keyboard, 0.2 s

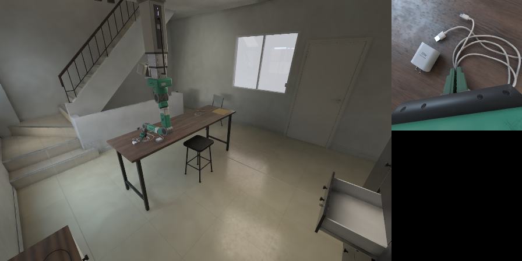R -697 989 1794, -43 90 3, 7 0 100, 3. Base. Camera 1864, 0 43 90, 100 1 0

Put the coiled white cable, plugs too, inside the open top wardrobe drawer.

> r2 x3
